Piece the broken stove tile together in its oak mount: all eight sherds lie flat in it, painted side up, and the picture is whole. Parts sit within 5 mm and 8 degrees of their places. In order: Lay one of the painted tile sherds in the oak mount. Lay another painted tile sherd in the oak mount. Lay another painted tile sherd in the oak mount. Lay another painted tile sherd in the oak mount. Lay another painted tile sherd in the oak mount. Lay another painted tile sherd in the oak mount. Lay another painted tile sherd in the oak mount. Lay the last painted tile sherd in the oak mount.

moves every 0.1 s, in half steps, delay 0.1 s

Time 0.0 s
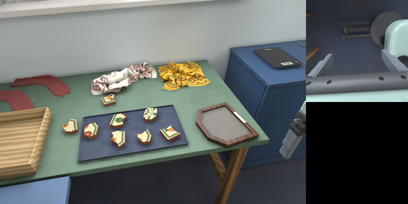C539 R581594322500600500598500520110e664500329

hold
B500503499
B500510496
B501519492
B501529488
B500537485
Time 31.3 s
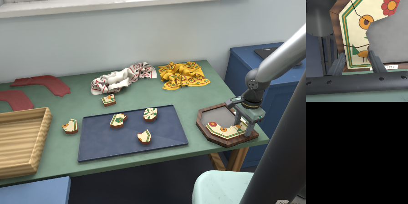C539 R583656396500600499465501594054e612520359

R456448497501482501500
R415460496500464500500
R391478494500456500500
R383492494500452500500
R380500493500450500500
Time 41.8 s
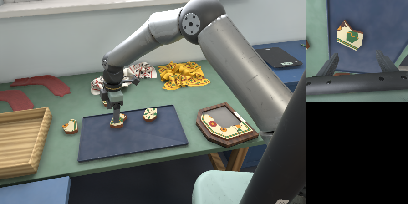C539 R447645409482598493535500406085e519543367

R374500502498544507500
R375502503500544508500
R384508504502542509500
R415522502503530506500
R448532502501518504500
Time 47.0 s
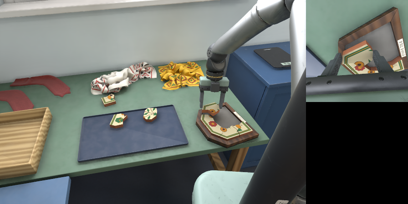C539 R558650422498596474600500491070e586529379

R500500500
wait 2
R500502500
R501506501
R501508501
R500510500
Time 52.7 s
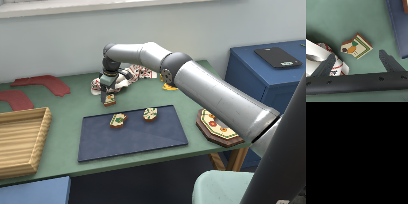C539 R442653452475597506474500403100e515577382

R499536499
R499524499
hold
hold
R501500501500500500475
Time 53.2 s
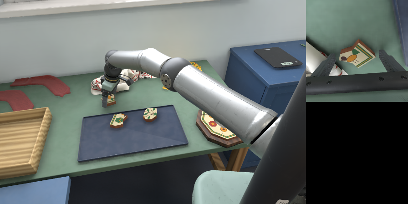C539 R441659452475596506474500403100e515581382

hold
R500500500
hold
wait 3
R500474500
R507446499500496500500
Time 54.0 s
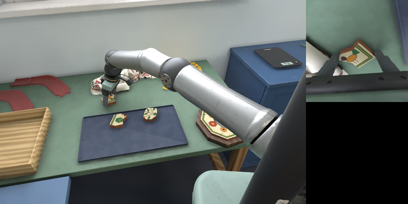C539 R442657452475597506474500403085e515580382

R537434493500476500500
R570444485500454500500
R592464478500438500500
R599486475500432500500e578430523
R604500475499430499500
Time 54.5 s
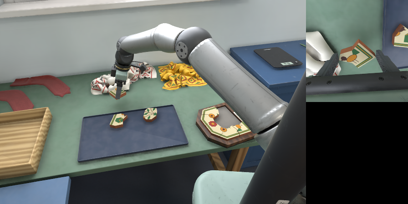C539 R457645448474596497512501401085e525560383

R604500475499428499500
R604500475497428500500
R607500475499430499500
R609500476499430499500
R606500476499428499500
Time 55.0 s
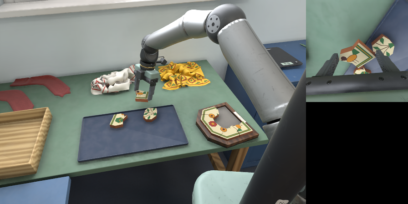C539 R489645440483597480576500435085e548547388

R607502478500428500500
R608500479500430500500
R608500479499430499500
R608500479499428499500
R607500481499428499500e556476492
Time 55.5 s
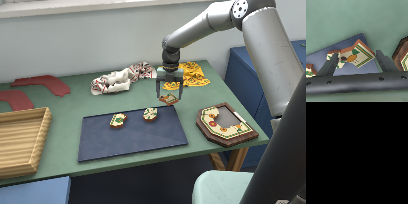C539 R519645434499597474600500499085e563539387

R607500481499430499500
R607500481499430499500
R606498482500430500500
R607500483500430500500
R606500482500430497500
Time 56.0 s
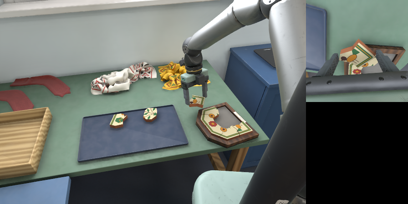C539 R546645429514597479582500557085e575533384

R603500482500432497500
R597504484500434500500
R574518489500450500500e540490485
R546528493500468500500
R521520497
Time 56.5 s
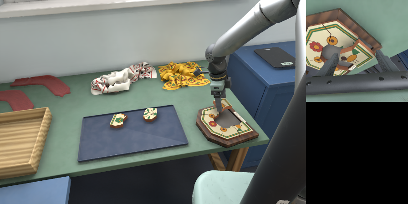C539 R571649425524597491535500594085e589526377

R507506499499496499500
hold
hold
hold
R500502500503502500500
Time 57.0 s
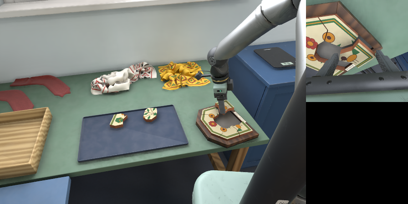C539 R572650425525596491534500594085e589527377

R500504500
R501508499
R501510499
R500510500
R500510500
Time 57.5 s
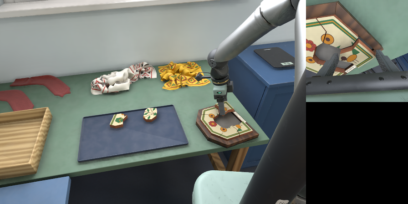C539 R572652425525597492534499594085e589527378

R500510500
R500510500
R500510503
R500510503
R500506503
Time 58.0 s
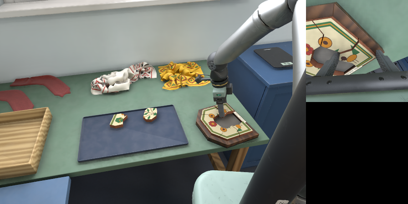C539 R572655425525597492534499594085e588529379

R499504501
hold
hold
R500500500500500500500
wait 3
R500500500500500500514
R500500500500500500506
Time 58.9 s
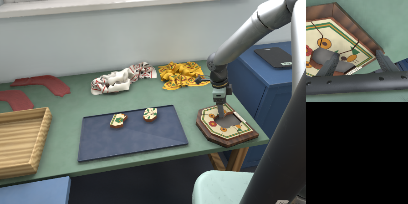C539 R572656425525596491534500594085e588530380

hold
hold
hold
hold
R499474501
R492448500500496500473
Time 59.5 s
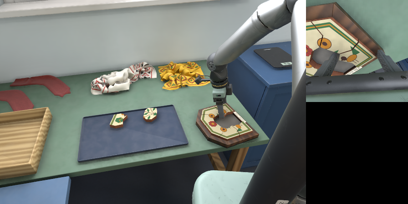C539 R572653425525596491534500594091e588529379

R453446497501480504500
R410460493501460507500
R384480492501450507500
R377494490501448507500
R374502490500446508500
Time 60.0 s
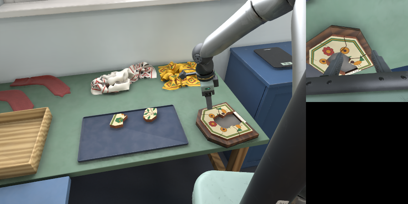C539 R552644424522598500503500600064e583524375

R375500488500446508500e465518521
R376500489498446507500
R374502490497446508500
R373502489495446510500
R375500488495446507500
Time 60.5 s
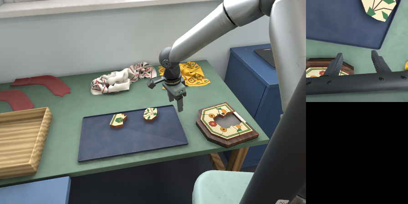C539 R516645421512599507452500588064e572529381

R375500488495446507500
R375500488495446507500
R376500486494446505500
R375500485493446507500e439564526
R376502486491446505500e435570521
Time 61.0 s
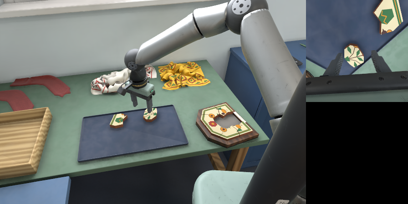C539 R481644417504600505414501551064e556542388

R383506488493450504500e426568511
R411518489497462503500e437556506
R448528494499476501500
R477522499499488501500
R492508500
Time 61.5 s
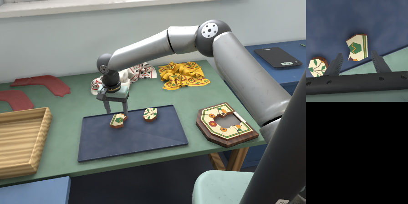C539 R457649415500600500401501517064e539560391

hold
hold
R501516501
R501534501
R500542500
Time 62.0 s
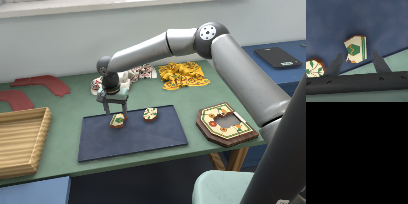C539 R457653415500600500401500517064e538561392

R501536499
R500520500
R500508500
hold
hold
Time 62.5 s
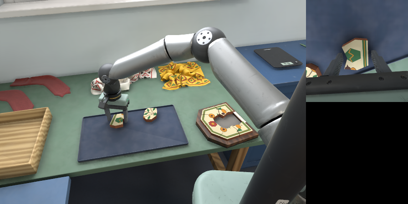C539 R457658415500600500401500517064e537564392

R500498500500502500475
hold
R500500500
hold
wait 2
R500476500
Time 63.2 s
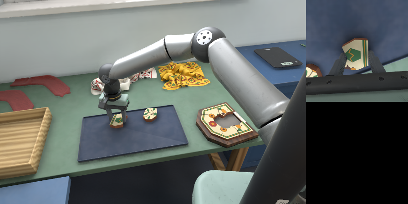C539 R457658415500600500402500518049e537564392

R506452500500504500500
R535440500500522500500
R569446499500542500500
R595466497500556500500
R605490496500564500500e575440490
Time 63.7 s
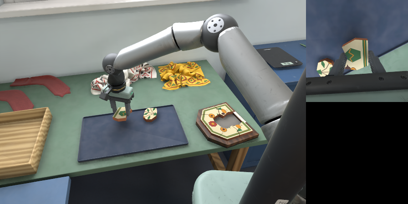C539 R467646415499600501408499539049e549548390

R609500498499566499500
R609498498497566500500
R608498496499566499500
R611500496499566499500
R609500498500566500500
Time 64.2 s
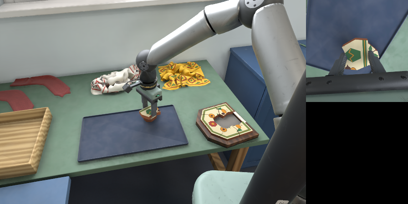C539 R495645414500600501445500583049e565536385

R609500498500566500500
R608500496499566499500
R609498498499566499500
R609498498500566500500
R608500496500566500500e543472464
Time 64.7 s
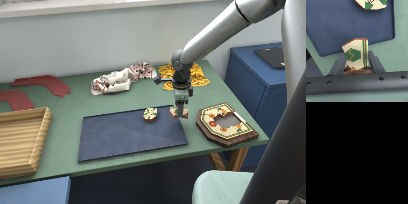C539 R525645413500600500507500600049e578523374

R608500496500566500500
R609500498499566499500
R608500496499566499500
R608500496500566500500
R608502496500564500500
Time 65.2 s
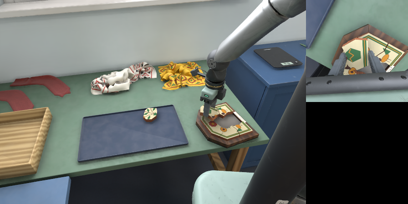C539 R559646411500600500571500571049e589515362

R601506497500560500500
R574518497500546500500
R545528499500528500500
R520520501499512499500
R506506500
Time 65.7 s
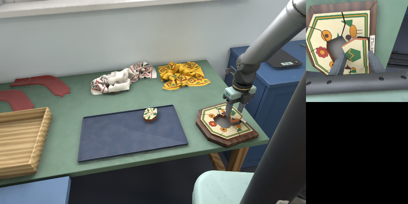C539 R579650411499600499594501534049e594516362

hold
hold
hold
R499502501
R499506501
R500508500
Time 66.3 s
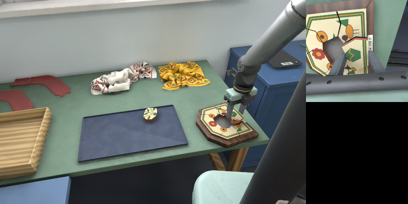C539 R579651411500600499594500534049e594516363

R500510500
R500512500
R500510500
R501510499
R501510499
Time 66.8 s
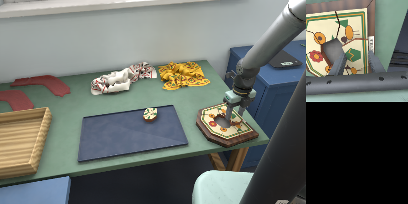C539 R579653411500600499594500535049e594518365

R501510501
R501508501
R501506501
hold
R500502500
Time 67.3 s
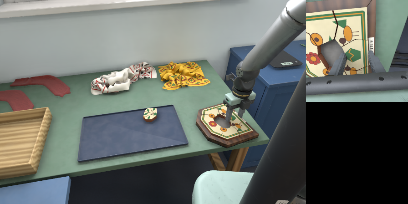C539 R580656411500600499594500535049e594519367

hold
hold
R500500500
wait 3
R500500500500500500514
R500500500500500500506
hold
hold
